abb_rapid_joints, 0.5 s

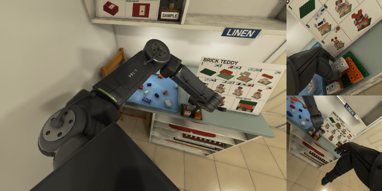R joints 5 98 29 142 101 -72 35, 351 -241 295, 0 0 -100, 92 39 0, 81, tips 13 -10 103, 18 89 104, 3 90 105, -11 90 102, -24 88 86. L joints 100 12 -123 91 63 -73 120, 566 52 48, 1 -2 -100, -86 -51 0, 19, tips 10 -17 104, 13 -60 106, 5 -37 53, -8 -36 47, -18 -35 43. Torso joints 632. Base. Head 43 49. Camera 110 52 540, 48 45 -75, 68 -73 0
T_ROB_R: MoveAbsJ [4.5,98.4,28.7,141.7,100.8,-72.0,35.2], vmax, fine, tool0;
T_ROB_R: g_MoveTo 80.6;
T_ROB_R: Set_thumb [12.6,-10.4,103.3];
T_ROB_R: Set_index [17.7,89.0,104.3];
T_ROB_R: Set_middle [3.3,89.6,105.3];
T_ROB_R: Set_ring [-10.5,89.9,102.2];
T_ROB_R: Set_little [-23.7,87.9,85.7];
T_ROB_L: MoveAbsJ [100.1,12.3,-123.2,91.5,62.7,-72.5,120.4], vmax, fine, tool0;
T_ROB_L: g_MoveTo 19.4;
T_ROB_L: Set_thumb [10.5,-16.6,104.5];
T_ROB_L: Set_index [13.0,-59.7,105.6];
T_ROB_L: Set_middle [5.5,-37.4,53.1];
T_ROB_L: Set_ring [-8.2,-35.6,47.1];
T_ROB_L: Set_little [-18.2,-34.5,43.3];
Set_torso [632.1];
Set_base [0.0,0.0,0.0];
Set_head [42.9,48.6];

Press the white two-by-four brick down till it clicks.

T_ROB_R: MoveAbsJ [4.6,98.3,28.7,141.7,100.8,-72.1,35.2], vmax, fine, tool0;
T_ROB_R: Set_thumb [12.5,-10.3,103.3];
T_ROB_L: MoveAbsJ [102.8,13.0,-121.7,96.7,63.1,-75.0,120.4], vmax, fine, tool0;
T_ROB_L: g_MoveTo 28.4;
T_ROB_L: Set_thumb [12.5,-10.9,104.5];
T_ROB_L: Set_index [12.9,-66.5,105.6];
T_ROB_L: Set_middle [5.5,-36.7,60.9];
T_ROB_L: Set_ring [-8.2,-34.2,53.9];
T_ROB_L: Set_little [-18.2,-33.5,47.3];
Set_base [0.1,-0.1,0.0];
Set_head [42.8,48.7];
